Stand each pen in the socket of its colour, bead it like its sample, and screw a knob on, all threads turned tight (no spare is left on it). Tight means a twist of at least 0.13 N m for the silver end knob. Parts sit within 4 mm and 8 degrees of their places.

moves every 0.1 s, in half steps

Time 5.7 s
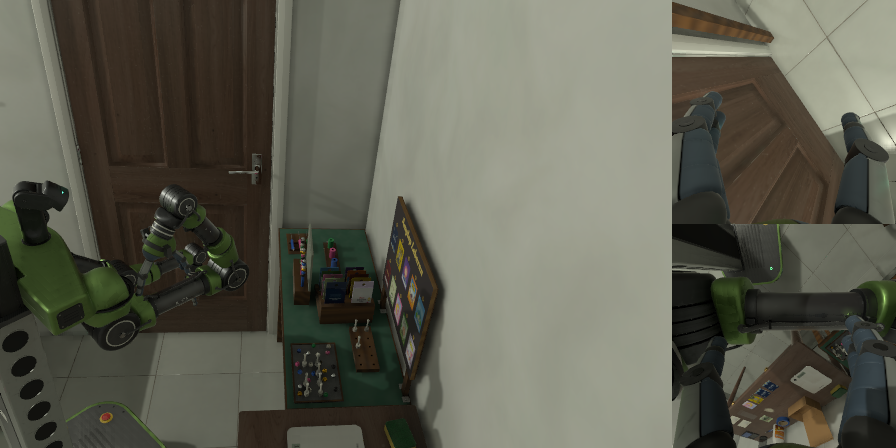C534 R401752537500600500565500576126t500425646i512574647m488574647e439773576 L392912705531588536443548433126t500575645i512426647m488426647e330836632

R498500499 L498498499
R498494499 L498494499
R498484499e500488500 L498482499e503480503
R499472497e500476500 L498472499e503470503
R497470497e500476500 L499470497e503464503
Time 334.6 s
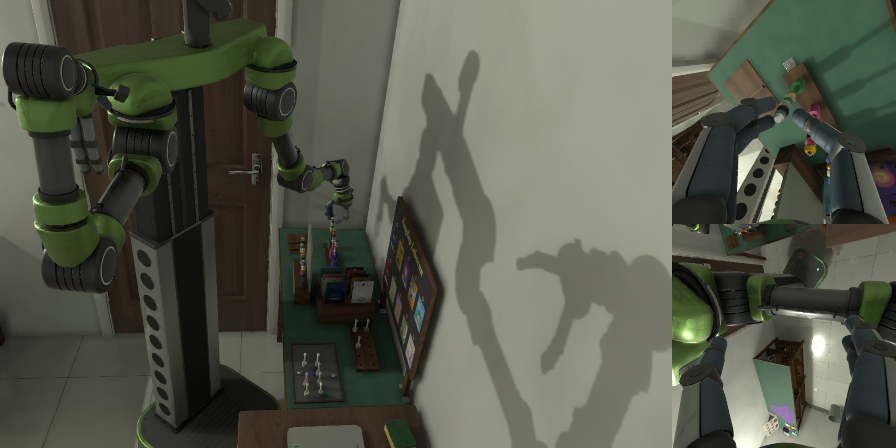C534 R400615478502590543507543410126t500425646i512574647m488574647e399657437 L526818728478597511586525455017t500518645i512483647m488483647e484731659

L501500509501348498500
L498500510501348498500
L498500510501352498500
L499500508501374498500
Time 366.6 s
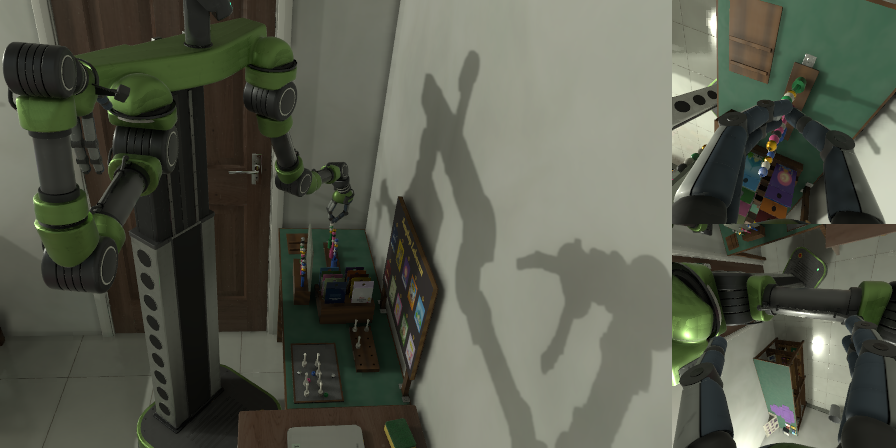C534 R400615478502590543507543410126t500425646i512574647m488574647e399657437 L526819728475597495594525522000t500510647i512499644m488491647e483733656

L499500491498636499500t500501500i500477508m500504498
L498500490498636499500t500498499i500477507m500504498
L495502491498636499500i500476506
L492502494498636499500t500499499i500502499m500495502
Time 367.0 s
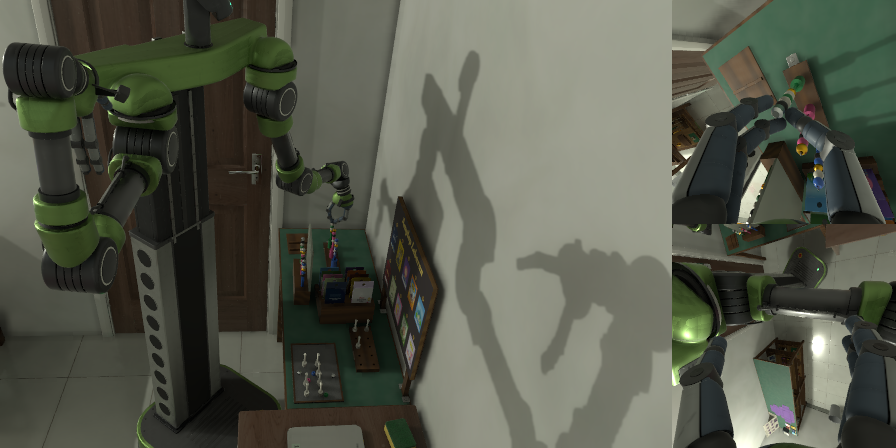C534 R400615478502590543507543410126t500425646i512574647m488574647e399657437 L526819726478597513584526453006t500509646i512477651m488496645e483732657

L492500494498636499500i500515495m500493504
L493498497498636499500i500514496m500496502
L493500497498636499500i500512496
L493500497497636501500t500498499i500515494m500501499
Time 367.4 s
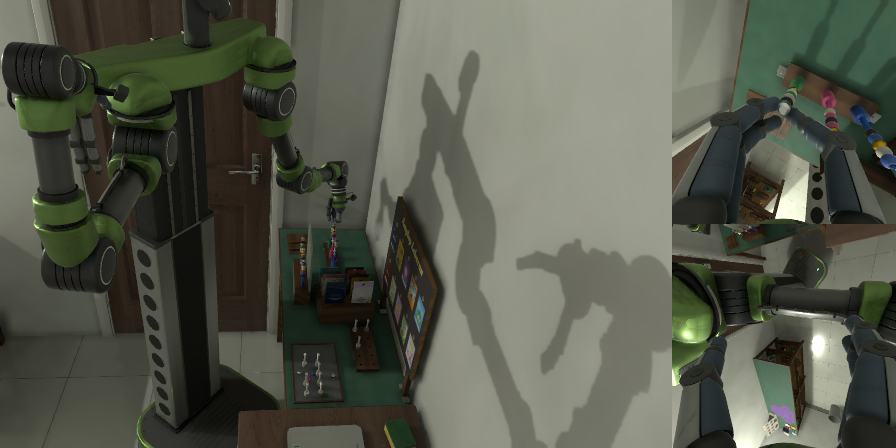C534 R399614478502590543507543410126t500425646i512574647m488574647e399657437 L525819726492597525531526408003t500510646i512488648m488491647e484732658

L493500497497636501500t500497498i500518492
L493500497497632501500t500496498i500521490
L494500498497612501500t500495498
L496498494497586501500
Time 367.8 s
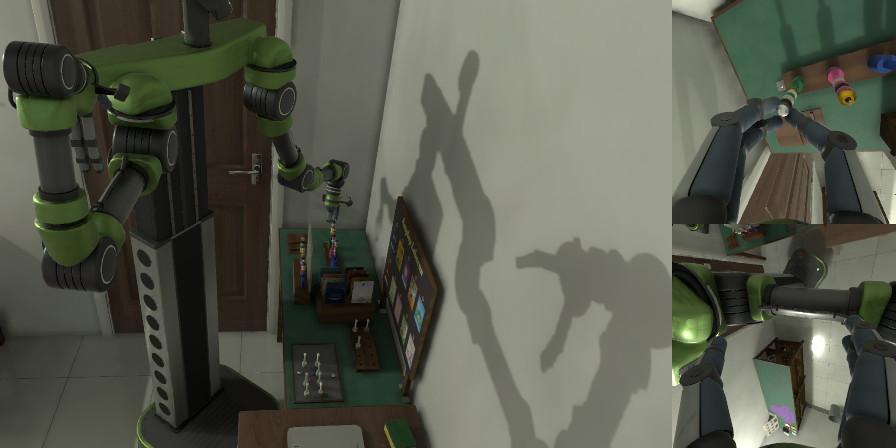C534 R399614478502590543507543410126t500425646i512574647m488574647e400657437 L524819727508597524472526407002t500509645i512488648m488492646e485731659

L497498492499552502500t500495499
hold
L499500491500512500500
hold
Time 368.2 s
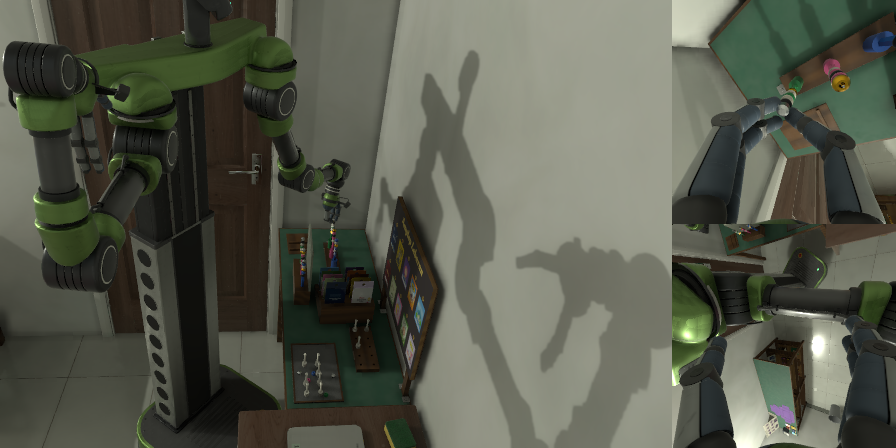C534 R400614478502590543507543410126t500425646i512574647m488574647e399657437 L524819727512597522452525416002t500509646i512488648m488492646e485731659

hold
Lt500500499i500506498
Li500509496
L501500494t500499499i500513494
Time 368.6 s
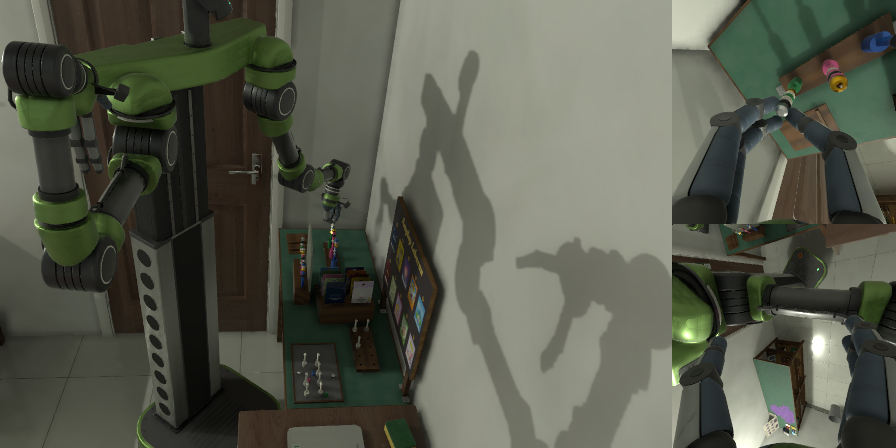C534 R399614478502590543507543410126t500425646i512574647m488574647e399657437 L524819727513597521451525416004t500510645i512487648m488492646e485731659

hold
L499500497500498500500t500499500i500506498
Lt500501500i500496502
Lt500502500i500494502m500499500
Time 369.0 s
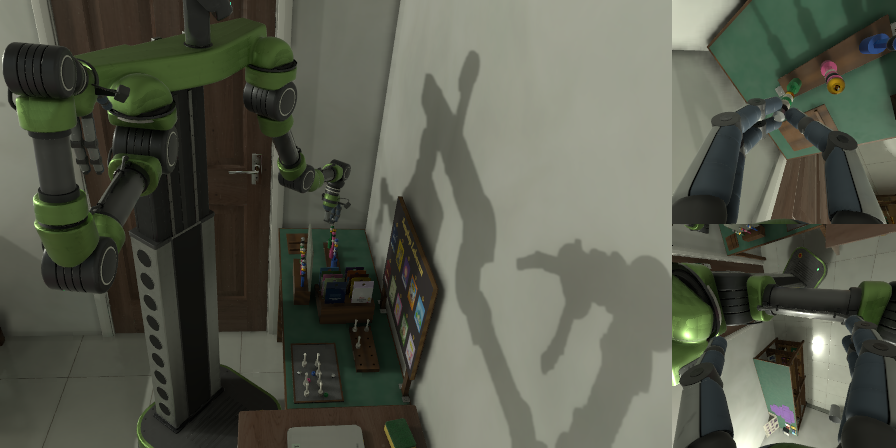C534 R400614478502590543507543410126t500425646i512574647m488574647e399657437 L524819726513597521451525416004t500511645i512488648m488491647e485731659

Lt500503500i500494501m500497500
Lt500504500i500494500m500496500
Lt500508500i500492499m500490500
Li500495499m500490500
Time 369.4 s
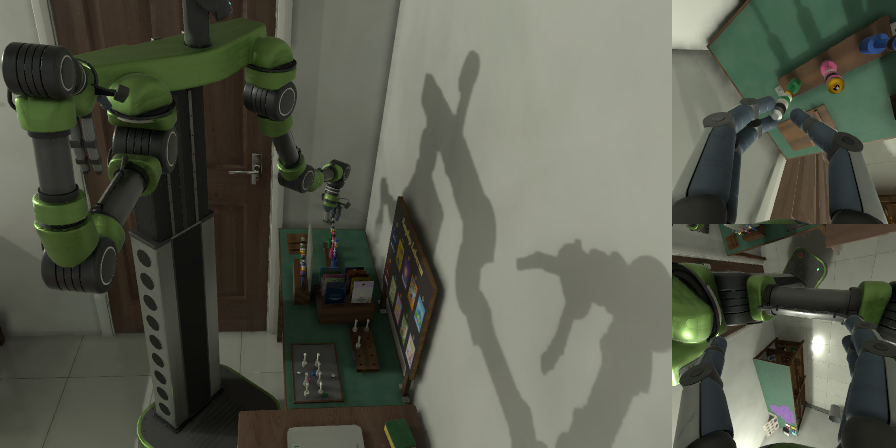C534 R399615478502590543507543410126t500425646i512574647m488574647e399657437 L524819726512597521452525416017t500517645i512481648m488484647e485731659

Li500498499m500494500
Lm500499500
Li500501499
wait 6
L500500500t500489500i500511500m500511500
hold
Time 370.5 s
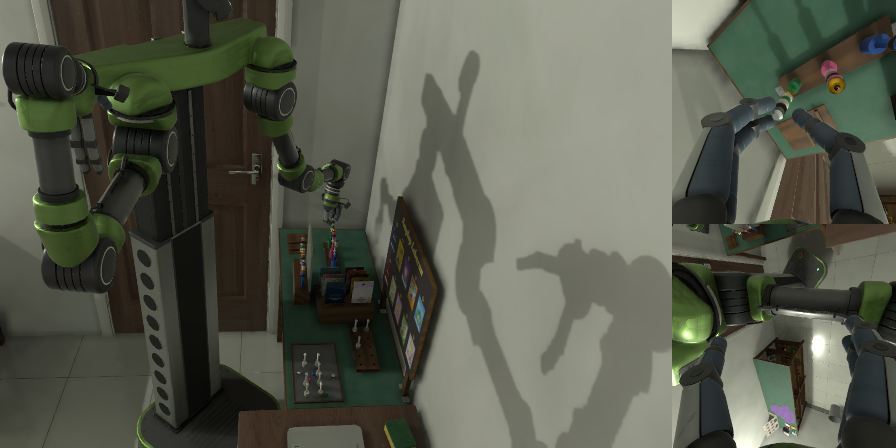C534 R400615478502590543507543410126t500425646i512574647m488574647e399657437 L524819726512597521452525416012t500515646i512485647m488486647e485731659

hold
L499500502m500505499
Lt500498499i500505499m500507498
Lt500496499i500507499m500508497
Lt500495499i500508499m500509497
Lt500494499i500509498m500509497
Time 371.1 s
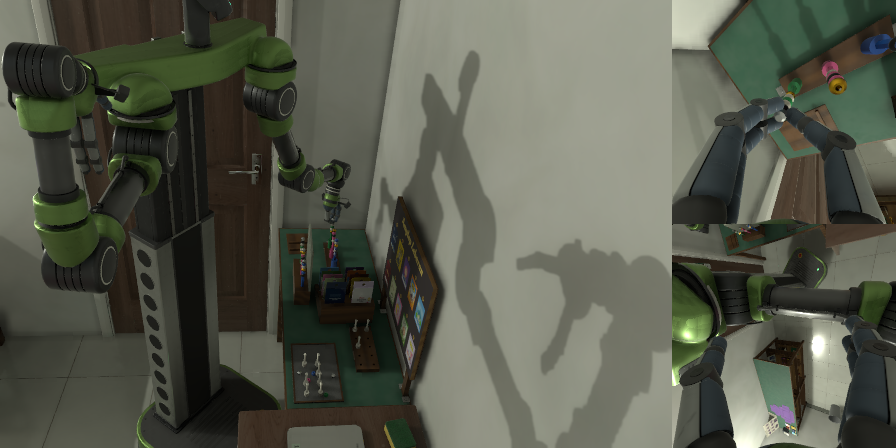C534 R400614478502590543507543410126t500425646i512574647m488574647e399657437 L524819726513597522452525416000t500510646i512492648m488493647e485731659

L498500499t500493498i500509497
Lt500492497i500508495m500506497
hold
hold
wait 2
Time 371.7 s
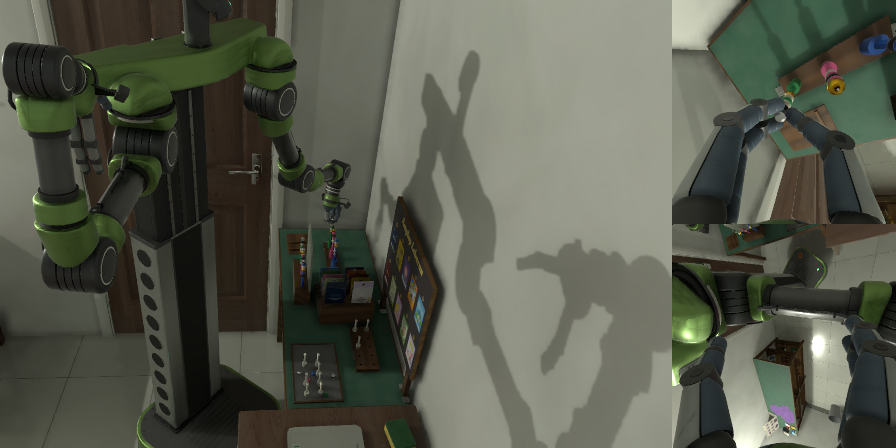C534 R400615478502590543507543410126t500425646i512574647m488574647e399657437 L524819726512597521452525416000t500510646i512492647m488493646e485731659

L499500506500516500500
L499500513499538502500
L498500514499572502500
L496500514500600500500
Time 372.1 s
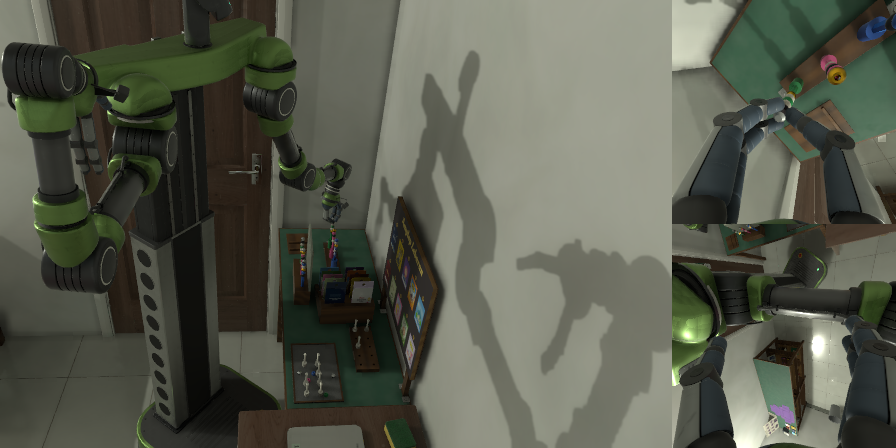C534 R399615478502590543507543410126t500425646i512574647m488574647e399657437 L524819727516597518434524429000t500509646i512492647m488494646e486730661

L495500511500622500500
L494500508500632500500t500500499i500501500m500498501
L496500509500636500500m500495502
L496500509499636502500t500499498i500502499m500492502
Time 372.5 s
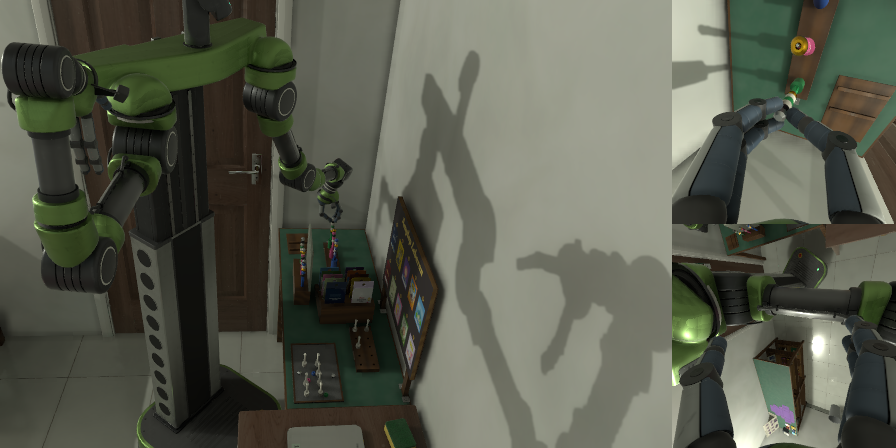C534 R399615478502590543507543410126t500425646i512574647m488574647e399657437 L524819728525597503404525489002t500511646i512490648m488493647e486730660

L498500510501636503500t500497498i500504498m500492502
L500500511502636501500t500495498i500506497m500493501
L502498510502636501500t500494499i500506497m500499500
L502498510500636500500
